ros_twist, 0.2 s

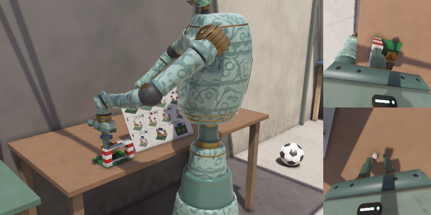R 327 -488 47, -1 1 -100, 100 -6 -1, 34. L 486 107 106, 0 1 -100, 67 -74 -1, 0. Base. Camera 290 1527 692, -4 -96 -28, -100 4 -1

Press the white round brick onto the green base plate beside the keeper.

right_twist: {linear: {x: -0.026, y: 0.007, z: -0.072}, angular: {x: 0.00, y: 0.00, z: 0.00}}
right_gripper: {position: 0.034}
left_twist: {linear: {x: 0.002, y: -0.004, z: 0.045}, angular: {x: 0.00, y: 0.00, z: 0.00}}
left_gripper: {position: 0.000}
cmd_vel: {linear: {x: 0.000, y: 0.000}, angular: {z: 0.00}}
